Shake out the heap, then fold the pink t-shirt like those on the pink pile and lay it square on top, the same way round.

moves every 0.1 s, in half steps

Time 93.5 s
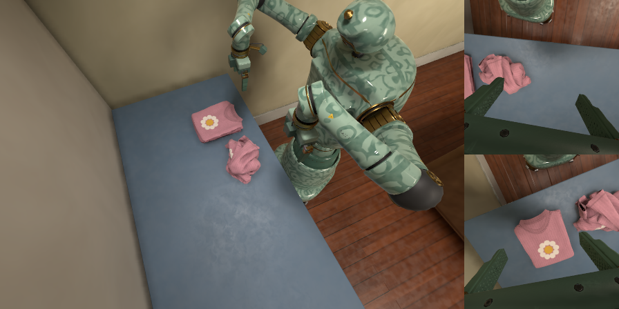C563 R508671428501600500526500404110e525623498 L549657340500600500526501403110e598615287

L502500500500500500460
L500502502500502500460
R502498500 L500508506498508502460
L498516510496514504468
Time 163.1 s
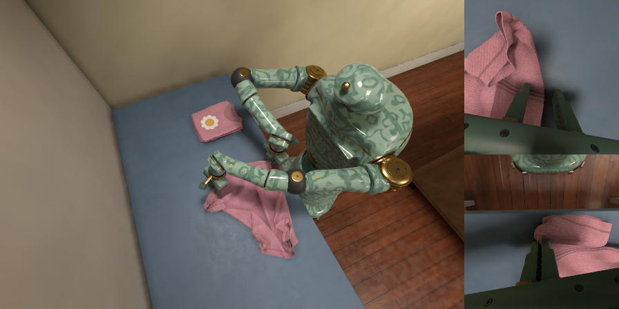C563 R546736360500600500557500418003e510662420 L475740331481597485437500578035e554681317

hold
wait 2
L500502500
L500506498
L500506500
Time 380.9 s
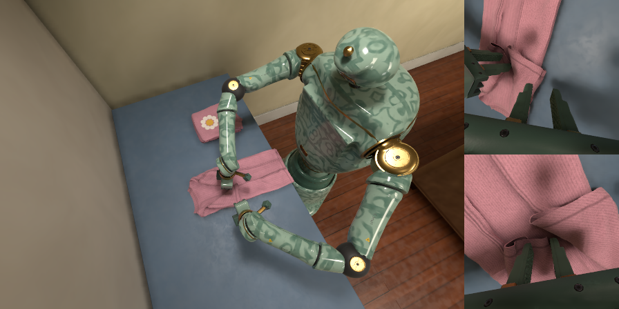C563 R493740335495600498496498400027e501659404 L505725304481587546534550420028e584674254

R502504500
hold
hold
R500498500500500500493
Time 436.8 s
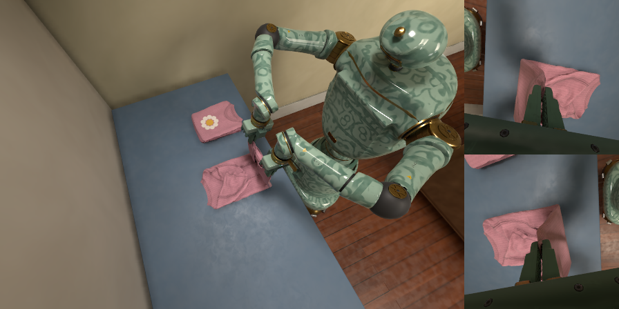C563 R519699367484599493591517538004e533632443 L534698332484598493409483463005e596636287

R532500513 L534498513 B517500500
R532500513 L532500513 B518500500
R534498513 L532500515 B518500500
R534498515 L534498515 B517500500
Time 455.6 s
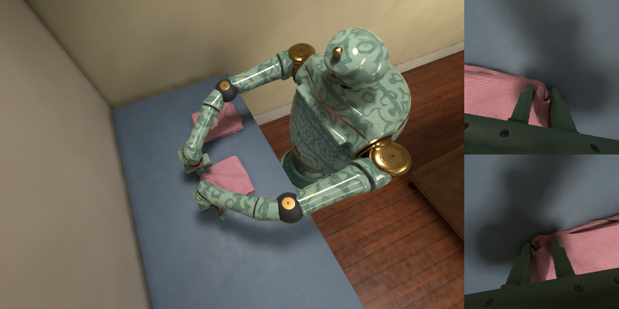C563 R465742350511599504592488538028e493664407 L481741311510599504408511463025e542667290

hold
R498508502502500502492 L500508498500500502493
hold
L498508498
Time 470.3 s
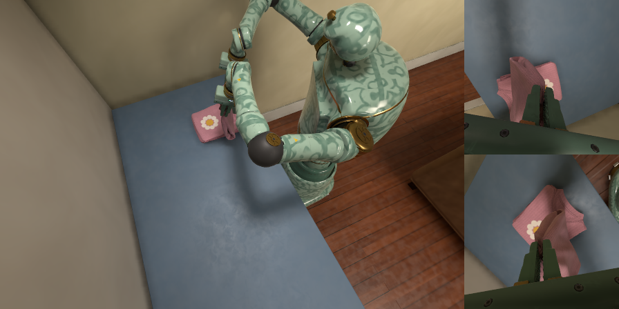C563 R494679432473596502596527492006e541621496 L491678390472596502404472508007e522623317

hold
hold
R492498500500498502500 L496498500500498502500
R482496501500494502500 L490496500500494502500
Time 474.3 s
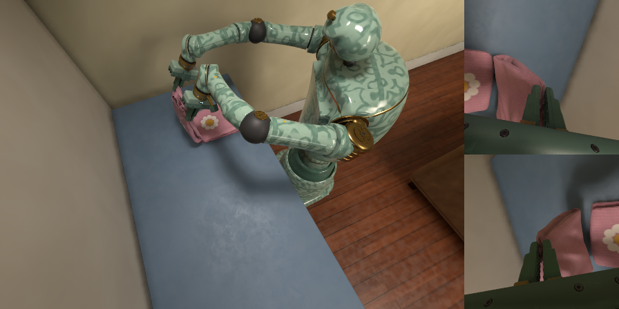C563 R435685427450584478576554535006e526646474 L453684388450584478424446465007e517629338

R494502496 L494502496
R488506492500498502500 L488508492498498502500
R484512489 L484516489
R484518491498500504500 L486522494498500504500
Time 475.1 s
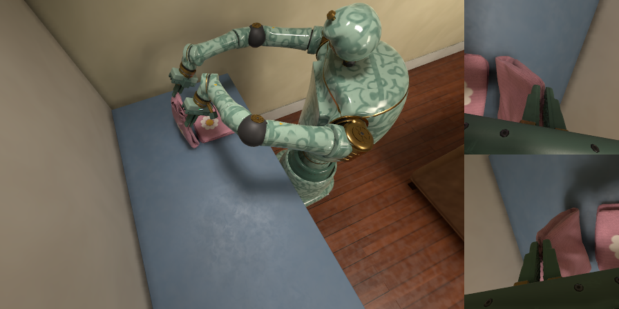C563 R433693426447581476574558534006e526651473 L451693387447581475426442466007e516633339

R536502515498500506500 L536502513498500506500
R544502515496500504500 L543500517498500506500
R545502518496500504500 L543500519498500506500
R543504517498498506500 L541502519498500506500
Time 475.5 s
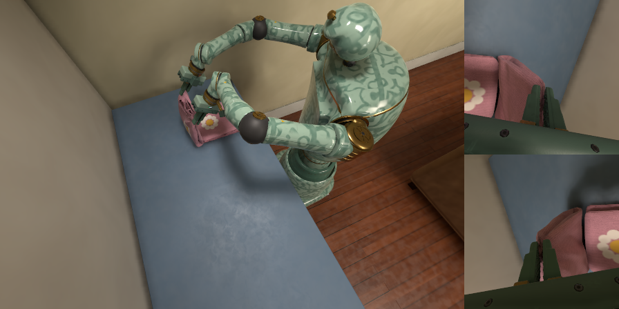C563 R442694429444579474571562533006e530651486 L460693391444579474429438467007e516631339

R541504517498498506500 L541504517498500504500
R539506517498500504500 L539504517498500504500
R539506517498500504500 L539506517498500504500
R540508515498500504500 L540508515496500506500
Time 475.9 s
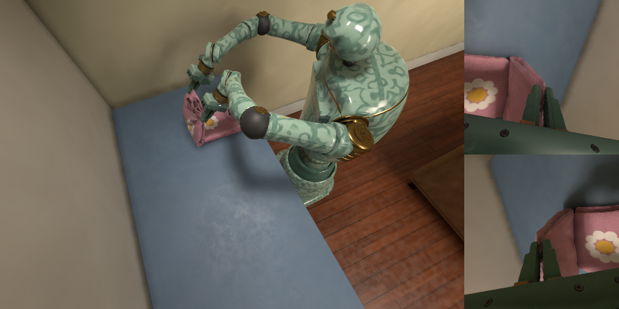C563 R450695433441576473569565532006e535652497 L468695394441576473431435468007e517629342

R538508515498500504500 L538508515
R538510515498500504500 L537510517498500506500
R536514515498500506500 L536512515498498506500
R536516515498498506500 L536514515498500504500
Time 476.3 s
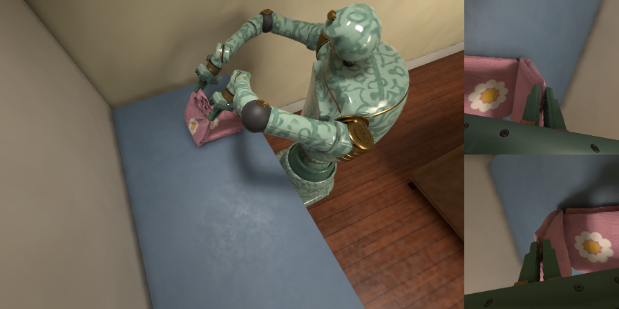C563 R457698436438573472566568531006e540654504 L475697397438573471433432469007e518627347

R534518515498498504500 L534516515498500504500
R534520515498500504500 L534520515498500506500
R534522513498500506500 L534522515498500506500
R532524513498500506500 L534524513498500504500
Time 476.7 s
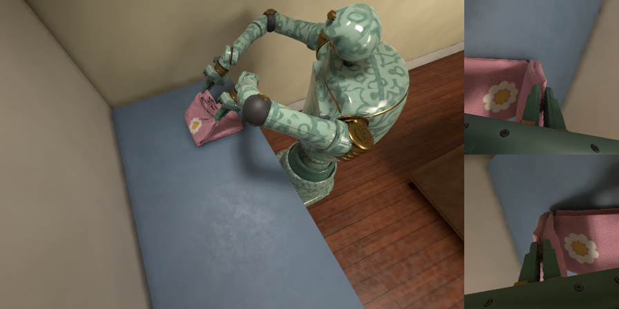C563 R464702439436571470564571530006e546658511 L482702400436571470436429470007e519627352

R530524513498500504500 L532524513498500504500
R530526513498500504500 L530526513498500506500
R528528513496500504500 L528528513496500506500
R528530513498500506500 L528528513496500506500
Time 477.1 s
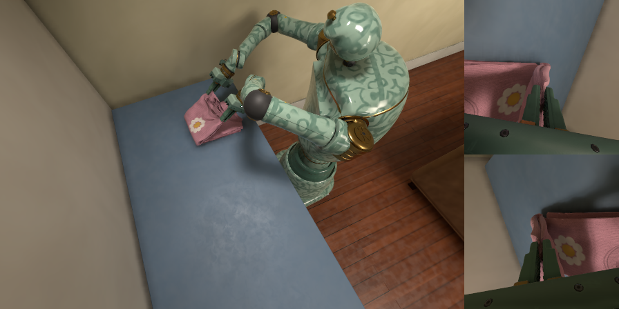C563 R470708442434568469562573528006e551662515 L488708403433568469438426472007e520629359

R526530513498500506500 L526528513
R526530511498500506500 L526530511498500504500e499532520
R524532511498500504500 L524532511498500506500e494548512
R522532509498500504500 L522534511498500506500e494554510
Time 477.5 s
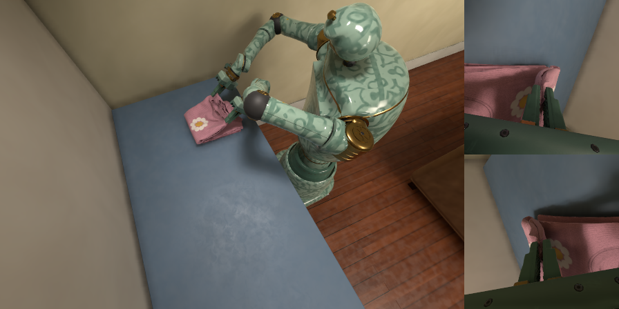C563 R475715445431565468559576527006e556667518 L493714406431565468441424473007e520636364

R520534511498500506500 L520534511498500506500e498554514
R520534509 L520534509e500548512
R518534509498500504500 L518532507498500504500e500550508
R514528506498500504500 L516530505500500504500e498550500
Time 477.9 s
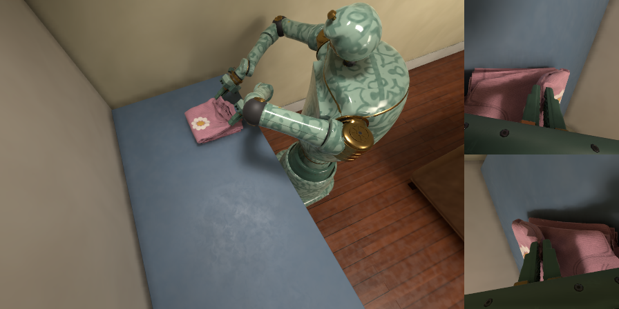C563 R479722447429562467557578526006e561671520 L496721407429562467443422474007e520646366

R510524504 L512524504500500504500e500542500
R508516502 L508516504e502530504
R506508502 L504508502e502516502
Le500508500
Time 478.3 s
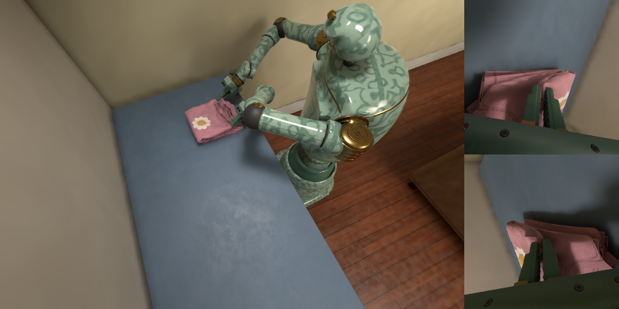C563 R480725447429562467556579526006e563673521 L498725408429562466444421474007e520653366

hold
hold
R500498500
L502498500
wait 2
R504500500498500502500 L504500500498500502500
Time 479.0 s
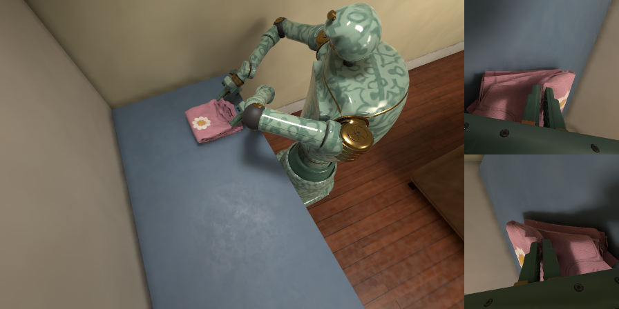C563 R480725447429562467556579526006e563673521 L498724408429562467444421474007e520653366

R508502502498500504500 L508502502498500504500e502514504
R512504502498500506500 L512504502498502506500e504520506
R512506502498500508500 L512506502498502506500e504518506
R514506502498500508500 L514506504498500508500e508512514
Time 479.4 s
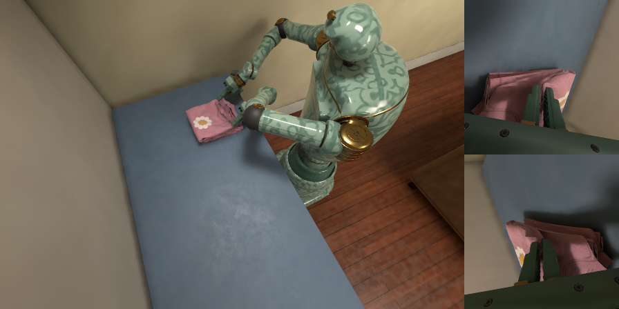C563 R481726448426559466553581525006e565675522 L500725408426559466446419476007e521656367

R514506504498500506500 L514506504498500508500
R514504504498500506500 L516506505496500506500
R514506504498500508500 L514506502496500506500e508512512
R512504504498500506500 L512504502498500506500e506518506
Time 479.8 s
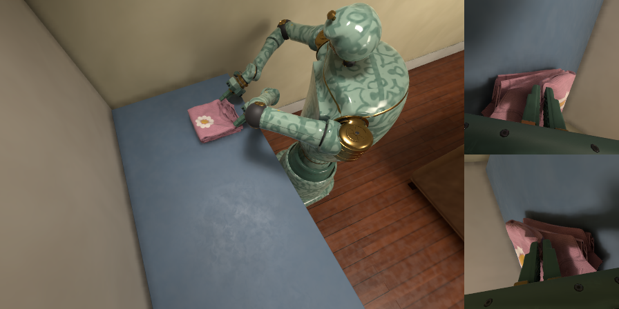C563 R484728449424555465549584523006e569678523 L502727409424555465450416478007e522658371

R510504502498500504500 L510502502e504516504
L506502502
R502500500498500502500
hold
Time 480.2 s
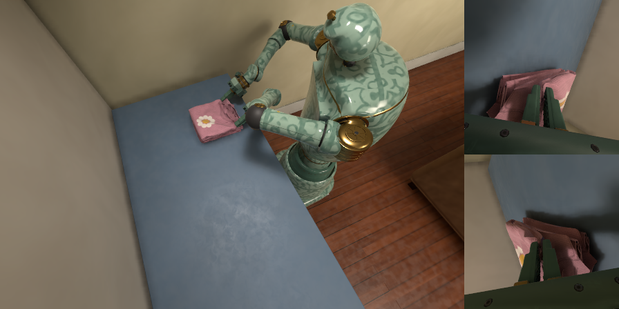C563 R485728449423553465548585522006e571679523 L503728410423553465452415478007e523660372

hold
hold
hold
hold
L502498500
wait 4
R504500500 L502500500
R506500500 L506500500500500502500
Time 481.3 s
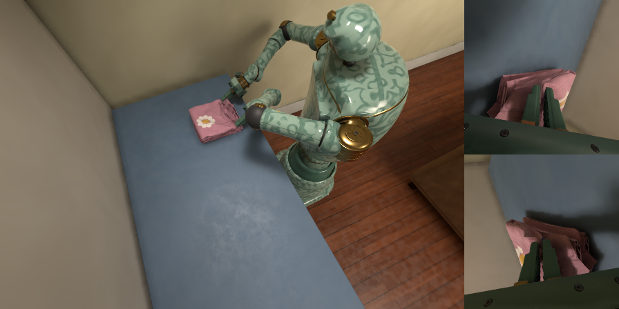C563 R486728449423553464548585522006e571679523 L504728410423553465452415478007e523660372

R508500502502500500500 L508500502
R508500502 L508498502
R508500502 L508500502
R506500502
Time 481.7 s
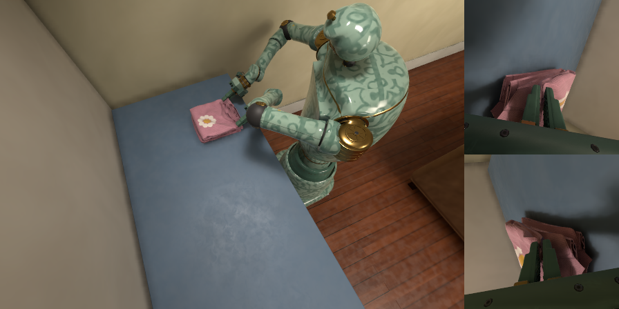C563 R487729450423553465548585522006e572679524 L505728410423553465452415478007e524660373

L504500500
hold
R502498498 L502498500
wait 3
R502498500500500500516 L502498500500500500515
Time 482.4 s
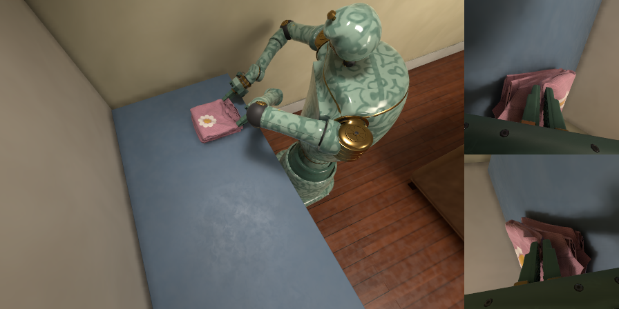C563 R487729450423553465548585522006e573679524 L505728410423553465452415478007e524660373

R502496500 L502496500
R502494500 L502494500
R502494500 L502494500
R502494500
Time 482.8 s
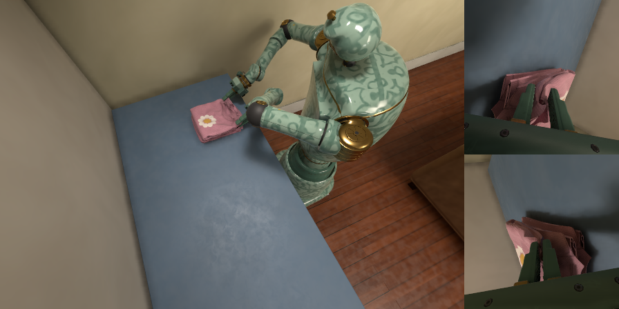C563 R488728450423553465548585522006e573678524 L506727410423553465452415478022e524659374

R502494502 L504496500
R504496502 L506496502
R508498502 L508496504
R512498504 L510496504
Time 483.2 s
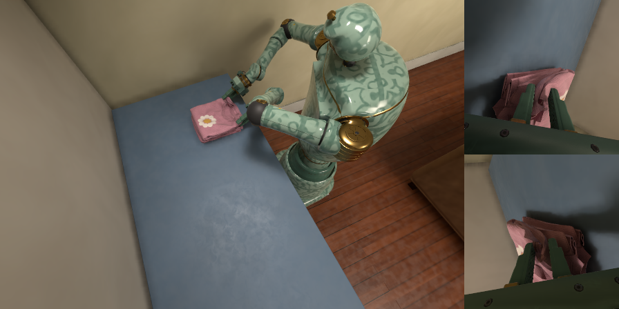C563 R488727450423553465548585522022e573678525 L507726411423553465452415478022e524658374

R516496507 L514496504
R518496507 L518496507
R520496507 L520496509
R520496509 L520496509
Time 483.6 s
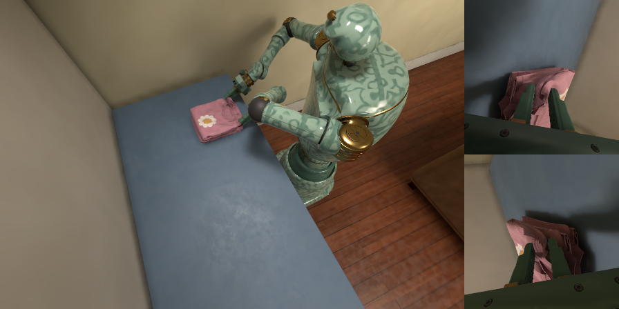C563 R492727452423553465548585522022e576677526 L510726412423553465452415478022e525657377

R520496509 L520496509e510500514
R520496509 L520496507e506508508
R518496505 L516496507e504514504
R514498504 L514498506e502514502
